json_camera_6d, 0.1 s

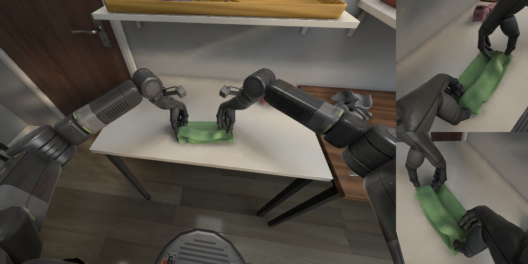R 105 -18 633, -9 87 49, -40 -48 78, 35, tips 15 22 124, 21 72 125, 4 72 125, -13 72 121, -27 75 109. L -71 -20 638, 9 87 49, -44 47 -76, 35, tips 15 -21 124, 21 -72 125, 4 -72 125, -13 -72 122, -27 -74 109. Base. Head 8 46. Camera 535, -1 -62 -78
{"right": {"position": [0.105, -0.018, 0.633], "rotation": [-0.914, 0.126, -0.386, -0.397, -0.477, 0.784], "gripper": 0.035, "thumb": [0.015, 0.022, 0.124], "index": [0.021, 0.072, 0.125], "middle": [0.004, 0.072, 0.125], "ring": [-0.013, 0.072, 0.121], "little": [-0.027, 0.075, 0.109]}, "left": {"position": [-0.071, -0.020, 0.638], "rotation": [0.893, 0.141, -0.427, -0.440, 0.475, -0.762], "gripper": 0.035, "thumb": [0.015, -0.021, 0.124], "index": [0.021, -0.072, 0.125], "middle": [0.004, -0.072, 0.125], "ring": [-0.013, -0.072, 0.122], "little": [-0.027, -0.074, 0.109]}, "base": [0.000, 0.000, 0.000], "head": [0.141, 0.802]}

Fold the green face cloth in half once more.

{"right": {"position": [0.110, -0.029, 0.620], "rotation": [-0.913, 0.166, -0.374, -0.402, -0.527, 0.748], "gripper": 0.035, "thumb": [0.015, 0.021, 0.124], "index": [0.021, 0.072, 0.125], "middle": [0.004, 0.072, 0.125], "ring": [-0.012, 0.072, 0.121], "little": [-0.027, 0.075, 0.109]}, "left": {"position": [-0.076, -0.032, 0.626], "rotation": [0.892, 0.182, -0.413, -0.443, 0.525, -0.727], "gripper": 0.036, "thumb": [0.015, -0.021, 0.124], "index": [0.021, -0.072, 0.125], "middle": [0.004, -0.073, 0.125], "ring": [-0.013, -0.072, 0.122], "little": [-0.028, -0.074, 0.109]}, "base": [0.000, 0.000, 0.000], "head": [0.143, 0.802]}
